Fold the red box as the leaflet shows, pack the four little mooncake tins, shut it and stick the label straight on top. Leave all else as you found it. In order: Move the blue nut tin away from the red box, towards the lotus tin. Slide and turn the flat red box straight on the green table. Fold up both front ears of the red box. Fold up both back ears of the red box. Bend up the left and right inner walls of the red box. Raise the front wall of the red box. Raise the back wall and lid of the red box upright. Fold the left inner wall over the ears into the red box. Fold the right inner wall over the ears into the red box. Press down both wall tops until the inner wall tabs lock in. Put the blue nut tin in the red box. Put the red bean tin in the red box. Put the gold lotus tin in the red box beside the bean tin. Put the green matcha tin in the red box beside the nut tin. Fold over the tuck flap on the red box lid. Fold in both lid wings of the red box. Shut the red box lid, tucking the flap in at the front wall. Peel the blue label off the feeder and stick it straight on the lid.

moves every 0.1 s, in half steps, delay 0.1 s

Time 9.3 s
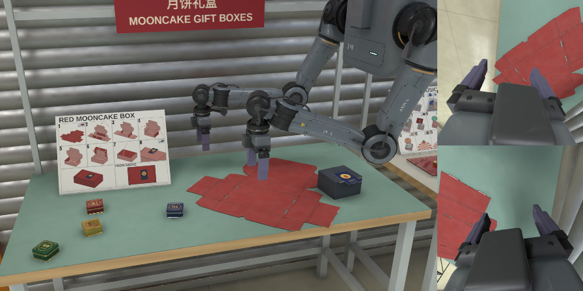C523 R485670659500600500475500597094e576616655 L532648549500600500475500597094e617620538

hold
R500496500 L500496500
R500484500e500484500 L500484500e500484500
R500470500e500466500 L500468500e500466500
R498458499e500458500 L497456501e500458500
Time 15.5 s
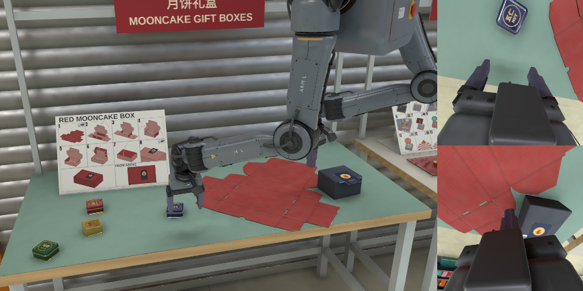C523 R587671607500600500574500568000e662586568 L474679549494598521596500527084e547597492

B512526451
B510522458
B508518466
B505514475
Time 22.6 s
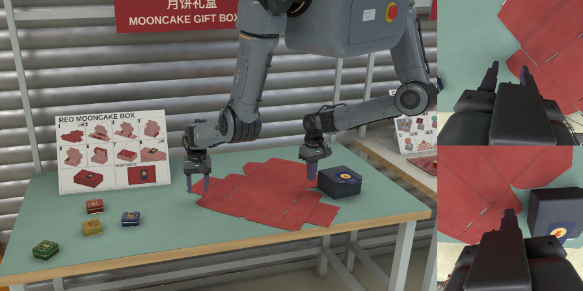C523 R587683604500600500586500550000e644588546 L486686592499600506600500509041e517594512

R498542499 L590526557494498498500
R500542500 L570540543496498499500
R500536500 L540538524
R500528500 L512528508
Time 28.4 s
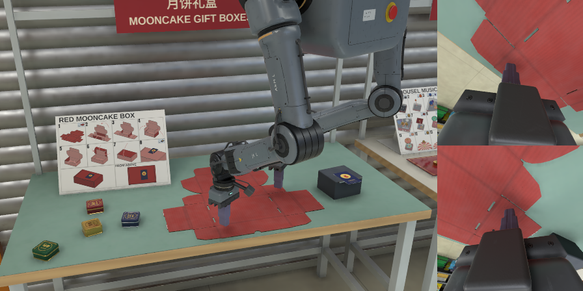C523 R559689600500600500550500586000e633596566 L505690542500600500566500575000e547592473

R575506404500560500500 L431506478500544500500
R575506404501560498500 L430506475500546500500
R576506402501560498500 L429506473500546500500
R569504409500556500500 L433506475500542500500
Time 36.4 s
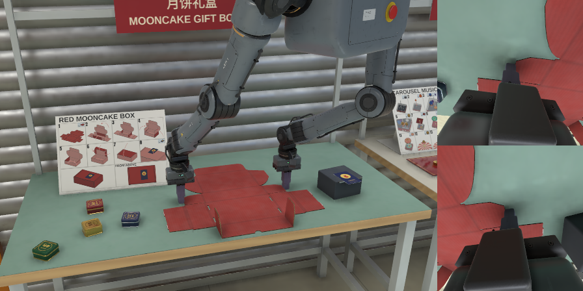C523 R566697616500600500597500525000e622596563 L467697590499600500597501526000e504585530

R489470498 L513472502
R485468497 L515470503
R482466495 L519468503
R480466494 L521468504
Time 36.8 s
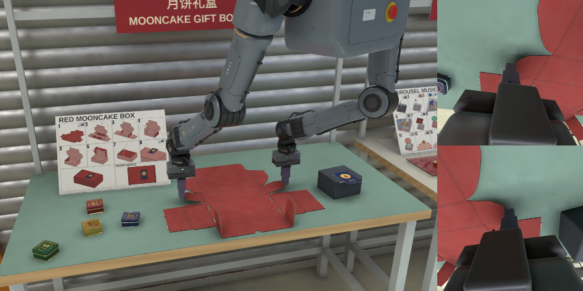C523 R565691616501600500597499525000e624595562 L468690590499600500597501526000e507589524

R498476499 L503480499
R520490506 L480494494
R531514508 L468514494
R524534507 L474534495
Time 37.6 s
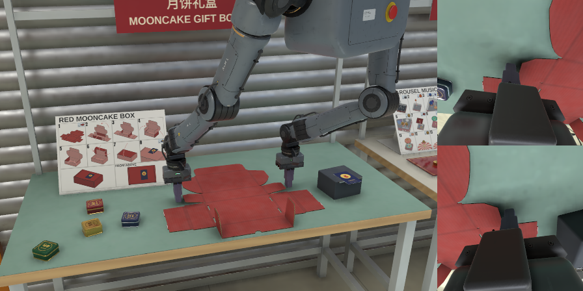C523 R568696617500600500597500526000e624595561 L465696590500600500597500525000e503585528

hold
L500500500
hold
Re509502508
R501500503e516502515
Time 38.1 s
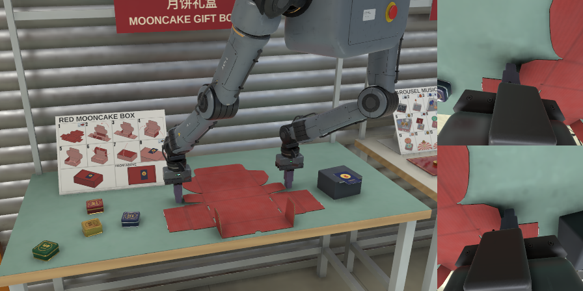C523 R568696617500600500597500526000e623595562 L465696590500600500597500525000e503585529

R501500503e518502517
R492502497e507502514 L511502502
R483504493 L519504503
R483490493 L521492502
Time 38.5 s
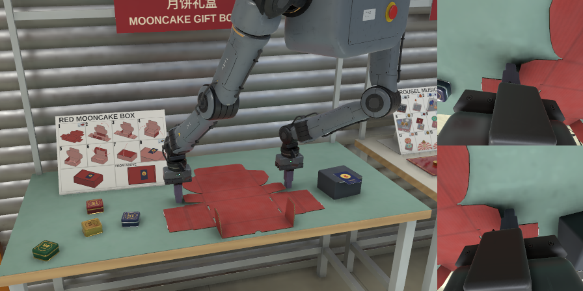C523 R568696617500600500597500526000e626596565 L466696590500600500597500525000e503585529

R486470496 L514470504
R484460495 L517460504
R478460493 L523460505
R469460492 L532460506
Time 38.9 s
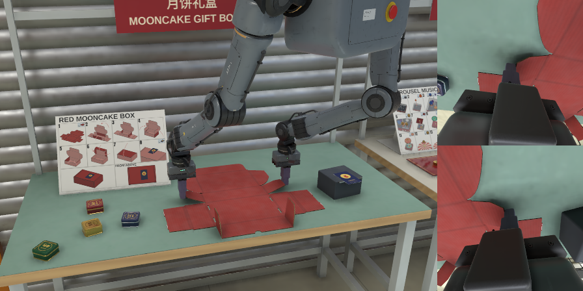C523 R564691616500600500597500526000e627596565 L469691591499600500597501526000e508589523

R461460491 L539462509
R454466489 L546468511
R450474489 L549476513
R447490486 L552490515
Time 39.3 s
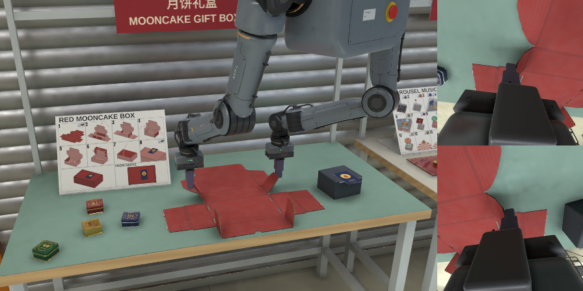C523 R557683614500600500597500526000e626596566 L477683592499600500597501525000e514592517

R447504486 L552506515
R448516485497500508500 L551516514503500492500
R449524486495500516500 L550524511504500483500
R457532489494500520500 L544534510504500479500
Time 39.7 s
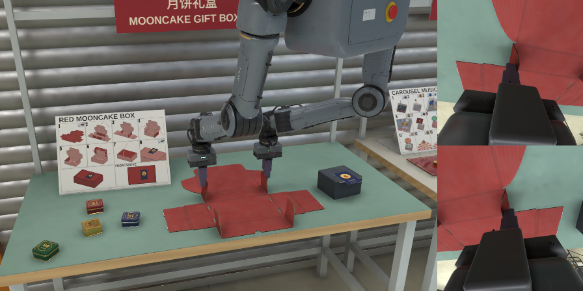C523 R545683611498600500597502526000e618596568 L488683596502600501597498526000e519593518

R467540492496500521500e473496480 L535542509504500479500
R478544493495500518500e486498496 L522542507505500482500
R489540495496500514500 L512540503504500486500
R497532498 L503532502
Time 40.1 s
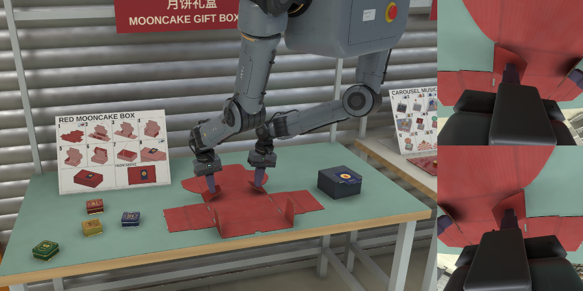C523 R537691609483598495595517525000e612595565 L496691597517598504595482525000e520591525

R500522500501500503500 L500522500
R506484502503500495500 L492484497498500506500
R514446504504500486500 L487446494497500515500
R519418500505500482500 L485418490495500518500
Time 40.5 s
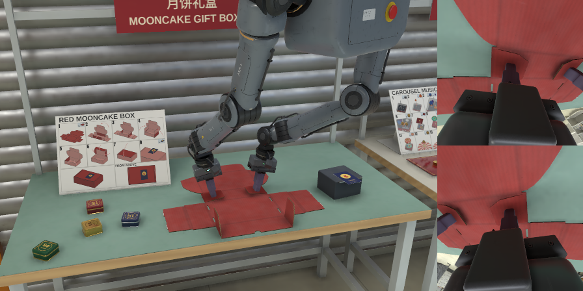C523 R537694609482598495595519525000e611595565 L496694598518598505595481525000e518590527

R527412489504500479500 L485414478494500520500
R537424469504500479500 L484424456494500520500
R553458437503500485500 L487458422496500514500
R571492422 L479490400497500508500
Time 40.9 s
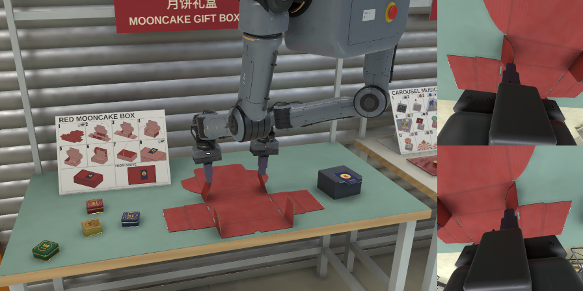C523 R543676606496600499597504525000e622596568 L492676593504600501597496525000e523595512

R588514438501500496500 L454512403
R601524466 L428522419
R607528487 L413528436
R611532487 L410532433
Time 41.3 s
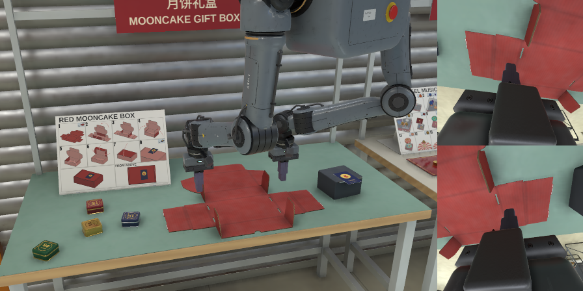C523 R562677594500600500597500525000e640594562 L483677573500600500597500526000e525597497

R611534487e562466445 L407532434
R606540491e549466451 L410538441
R594556502 L418554453
R572560504 L433558468
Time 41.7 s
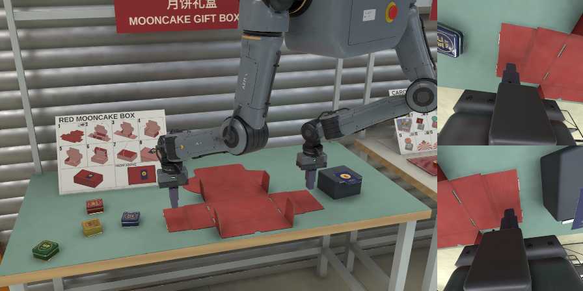C523 R586685591500600500597500525000e653586550 L463685558501600500597499525000e517596497

R536536504 L463534483
R511510502 L491510496
hold
hold
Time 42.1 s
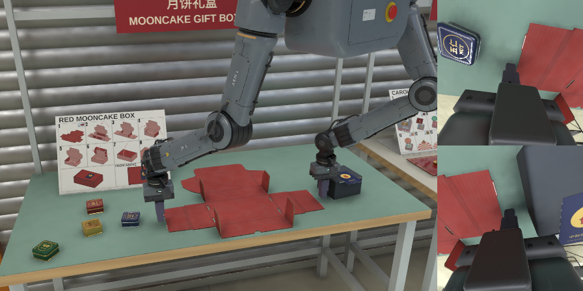C523 R596693592500600500597500526000e654585547 L454693554501600500597499525000e509594500

R496512499 L504512501
R491524499 L508524503
R491520499 L509520504
R491508499 L507508504
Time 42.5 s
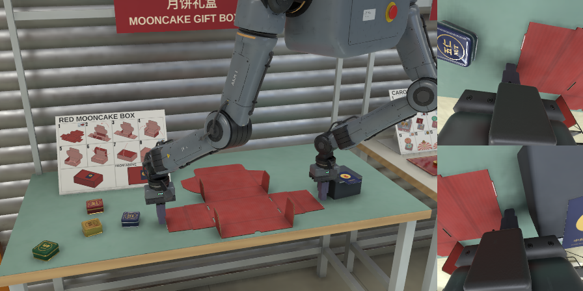C523 R595696592500600500597500525000e652586548 L455696554501600500597500526000e509594501

R489502495 L512504503
R484500495 L517500504
R486490496 L515490503500500500500
R488478497 L511478502
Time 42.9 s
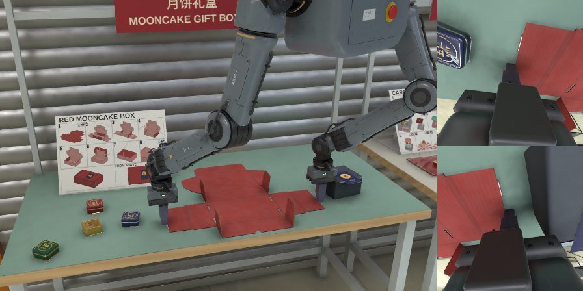C523 R593697591501600500597499525000e651587549 L456697555500600500597500526000e510594500

R485466497 L515468503
R479458496 L521462504
R473456494 L527462506
R474458492 L527464506
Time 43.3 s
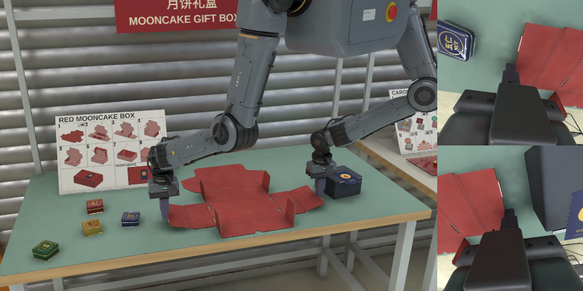C523 R592691591501600500597499525000e653586548 L458690555499600500597501526000e513595497

R496474499 L504478501
R524494507 L476496493
R534520510 L466520490
R529540507 L471538493
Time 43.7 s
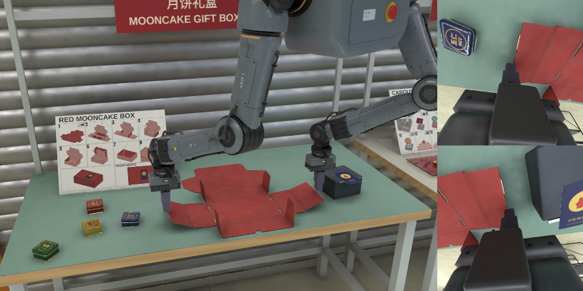C523 R592685591501600500597499525000e656584547 L458685555500600500597500526000e515595496

R512548503 L487548498
R499544502 L499546502
R497526501 L503528499
R500508500
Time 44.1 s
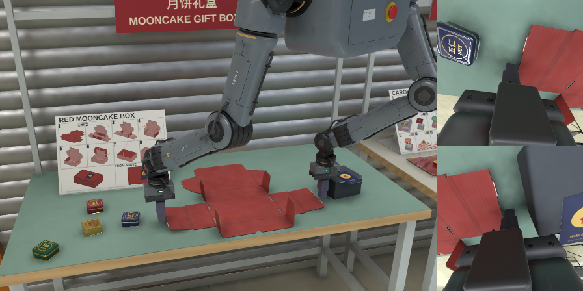C523 R595695592500600500597500525000e653586547 L454695554500600500597500526000e509594500

hold
R500500500
L502500501
R492504497 L511504502
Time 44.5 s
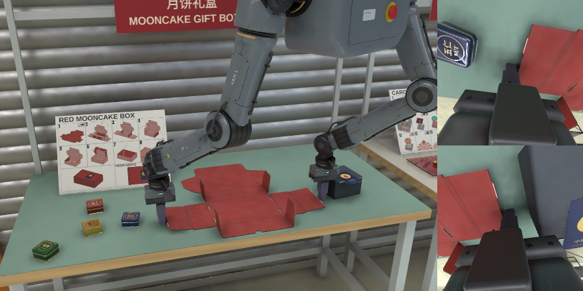C523 R595696592500600500597500525000e652586547 L454696554500600500597500526000e509594500

R483502496 L521502504
R480474494 L524474507
R478444493 L524444507
R468432491 L534434506
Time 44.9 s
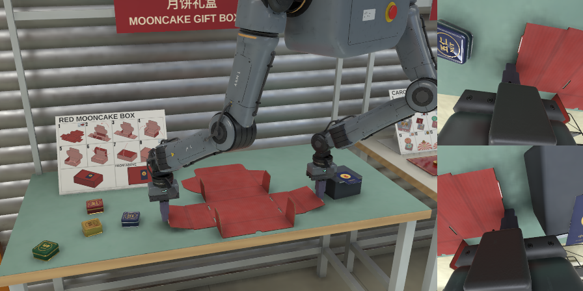C523 R592692591501600500597499525000e652586548 L458692555499600500597501526000e512595498

R459434490 L542438509
R448440488 L552442512
R441446485 L559448515
R434462483 L566464517
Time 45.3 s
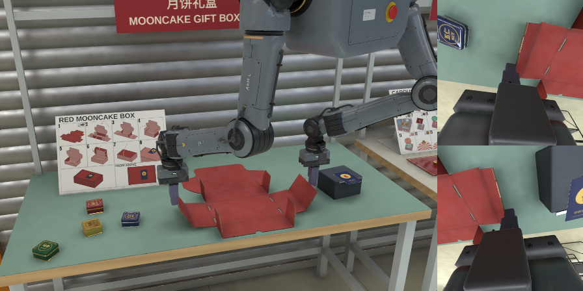C523 R583678589500600500597499526000e655585550 L467678557499600500597501526000e522596493

R431476481 L569478519
R428478482 L573480520
R428476482 L573478520
R431482481 L571484520
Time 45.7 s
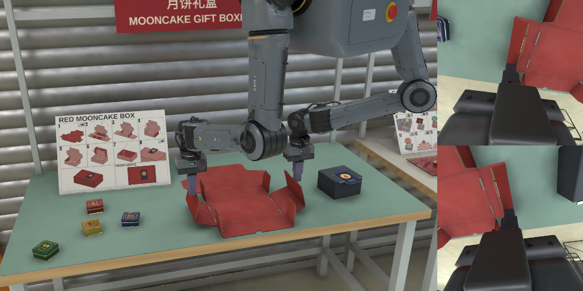C523 R568672585500600500597500526000e651590561 L482672561500600500597500526000e529596489

R431490481 L567492518
R434500483 L564500516
R439508484 L559508515
R446514484 L553516514
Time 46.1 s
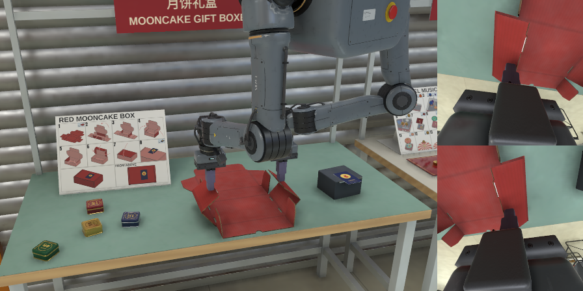C523 R554671581500600500597500526000e639595568 L497671565500600500597500526000e532596485

R456512488 L544514510
R498484499 L503486499
R541454510 L462454489
R561444516 L446442488
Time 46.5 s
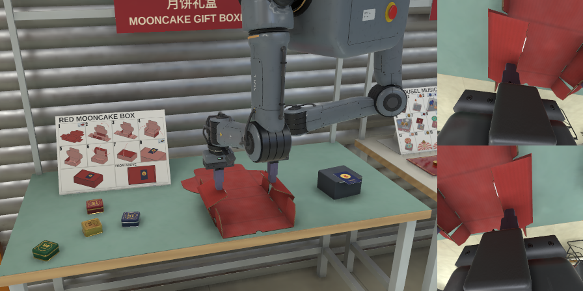C523 R549669579500600500597500525000e632596569 L500669566500600500597500526000e532596484

R558446514 L447446486
R535466509 L463466490
hold
hold
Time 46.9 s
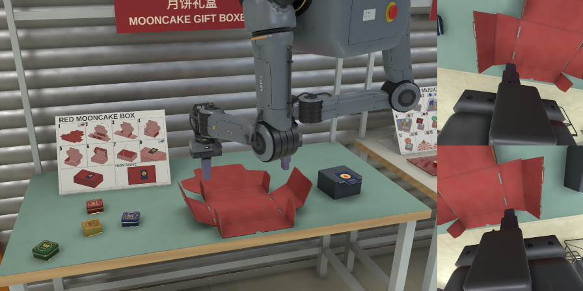C523 R559660582500600500597500525000e645594576 L492660564500600500597500526000e536596486

R500500500
L500500500
hold
R502500501
hold
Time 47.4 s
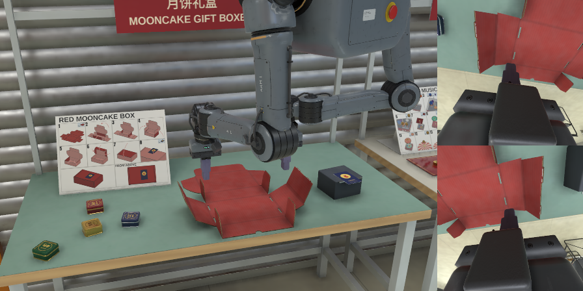C523 R559660582500600500597500525000e645594576 L492660564500600500597500526000e536596486

hold
hold
R461512494500462507540 L514506468501500498500
R421526486503426514540 L526514435502500497500
R407530475503414517540 L528516420501500496500
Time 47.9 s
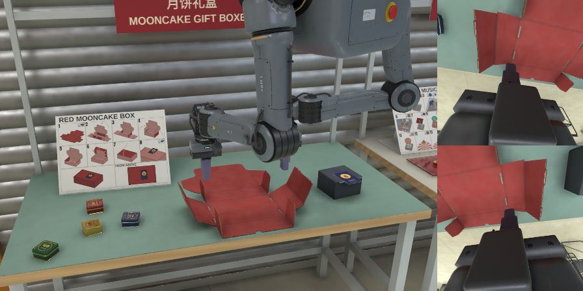C523 R556661582498600500593502537000e643594573 L493661562501600500597499526000e538596484

R407530482503414517540 L528516428502500494500
R407532485505414518540 L531516432502500494500
R406536479508414520540e442506508 L528520428501500496500
R406546476511416524540e443506525 L523528432
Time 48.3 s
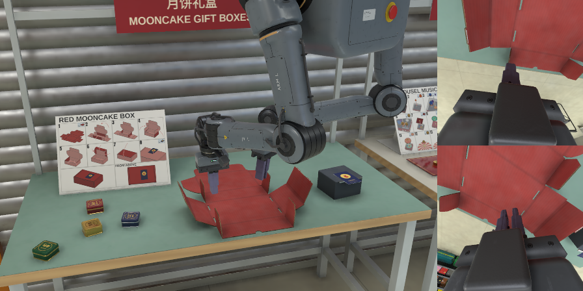C523 R535668578486599498551509586019e631596568 L499664545505600501596495526000e550591475

R407554477512420529540e442504534 L522538441
R413560476512426529532 L519550446
R423564478511438527500 L516558451
R447568486506462516500 L510564466
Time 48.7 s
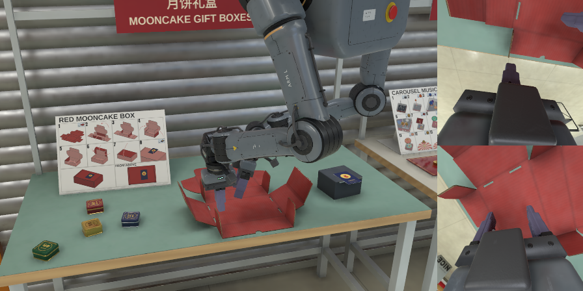C523 R515680572470595493491504600077e617597575 L504673531506600501596494526000e555587466

R471568493 L505566484
R487550498501498503500 L501548498
R496530499 L498524506
R502520501 L499510509
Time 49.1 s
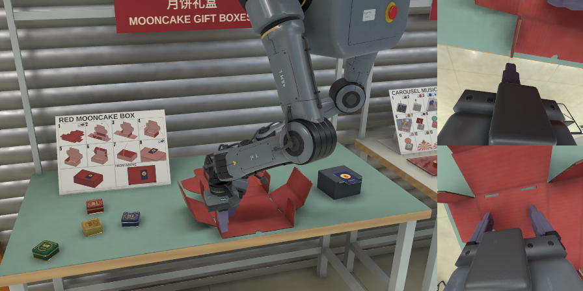C523 R507694570464593490474500597080e604595578 L506686526506600501596494526000e551588463

R502516501 L500504507
R502518501 L498500503499500502500
hold
hold
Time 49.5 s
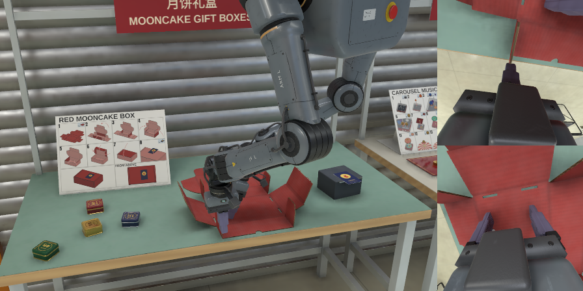C523 R507695570464593490474500597080e602594578 L506687528505600501596495526000e549588464

hold
R502518501500500500500
hold
L498498499
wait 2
L497498505
L493496510
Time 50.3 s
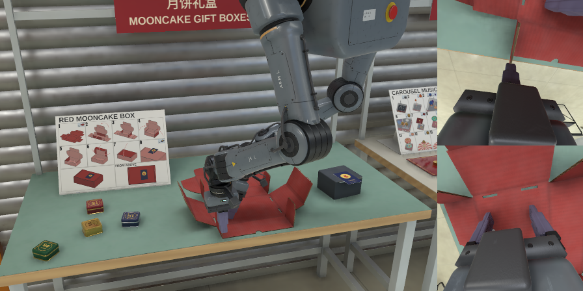C523 R507695570464593490474500597080e602594578 L506687528505600501596495526000e549588464

L493486517
L493476522
L491470532
L489468543
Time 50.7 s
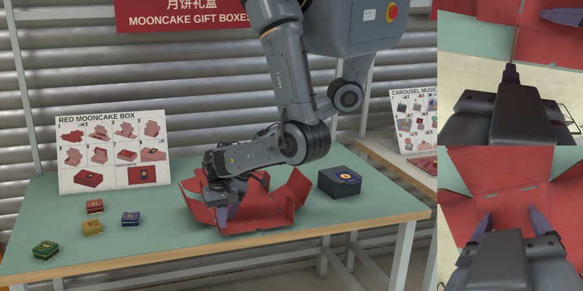C523 R507695570464593490474500597080e602594578 L504684531505600500596495526000e549589465

L488470554
L489476560
L489486567
L489496567
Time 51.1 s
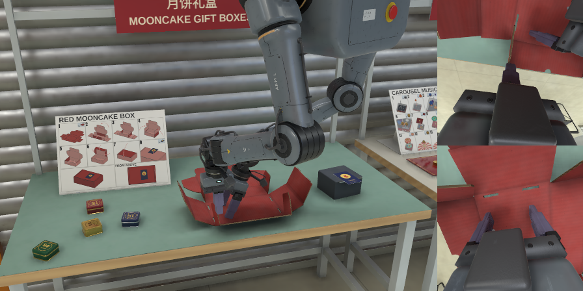C523 R507695570464593491475500597080e602594578 L502677541505600500596495526000e547591470

L493510562
L495520554
L497526541
L496518531
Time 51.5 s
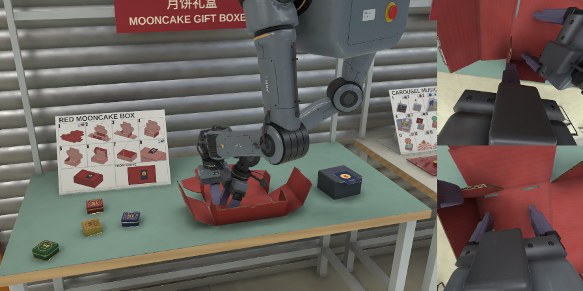C523 R507695570464593491475500597080e602594578 L499678555504600501597495526000e541594479

L489478528
L479440543
L469448576
L468482603
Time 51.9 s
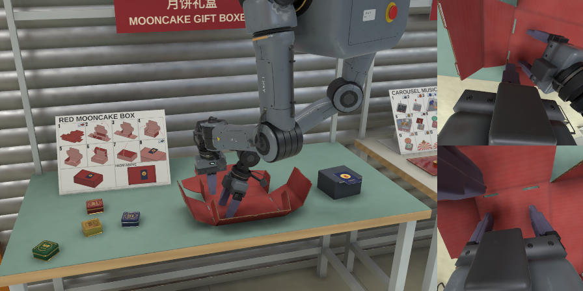C523 R507695570464593491475500597080e602594578 L496671564505600501596495526000e538596486

L468498618
L469500621
L468502618
L470510612
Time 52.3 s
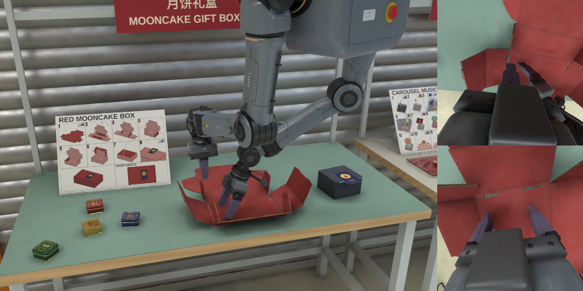C523 R507695570464593491475500597080e602594578 L489671590505600501596495526000e526596507

L476532592
L480554571
L489564538
L497564505
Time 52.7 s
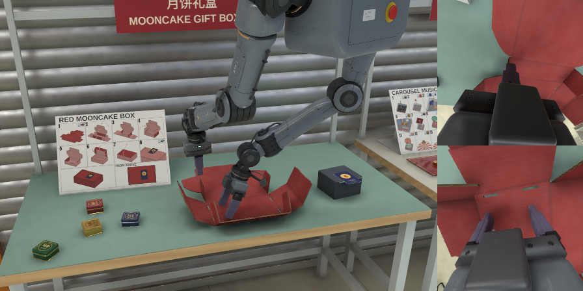C523 R507695570464593490475500597080e602594578 L484679609505600501597495526000e514588531

L504548486
L502522489
hold
hold
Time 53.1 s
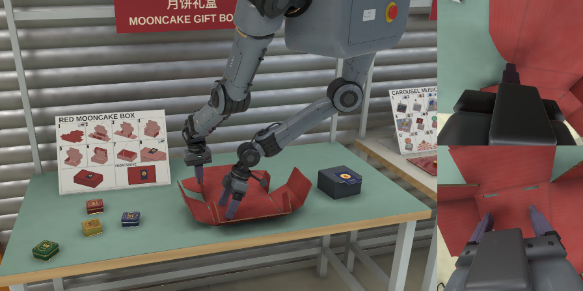C523 R507695570464593490475500597080e602594578 L484687609505600501596495526000e511584537

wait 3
L501502498
hold
L501502498
hold
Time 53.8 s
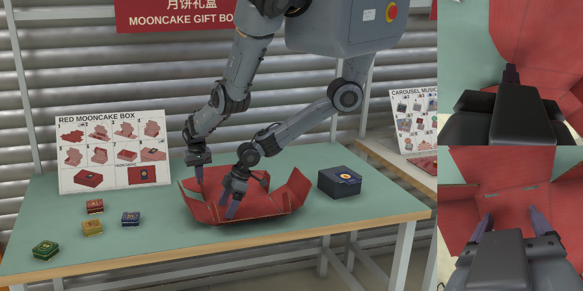C523 R507695570464593490475500597080e602594578 L484687608505600501596495526000e511584537

hold
L501500496500502500500
L503498492
L505490484500502500500
L508478474
